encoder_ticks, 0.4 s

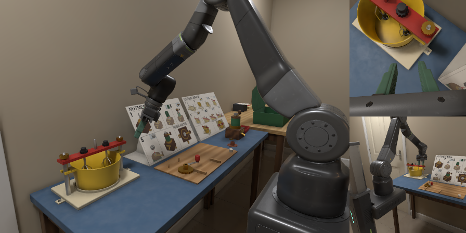R joints -1 42 81 30 40 117, 648 29 190, 34 33 -88, 69 -72 0, 34. Torso joints 496. Base. Camera 33 582 434, 60 -77 -21, -79 -61 0
2033,2524,2965,2390,2502,3379,34,496,0,0,2048

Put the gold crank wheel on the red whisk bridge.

2172,2522,3047,2447,2556,3082,38,495,0,0,2048
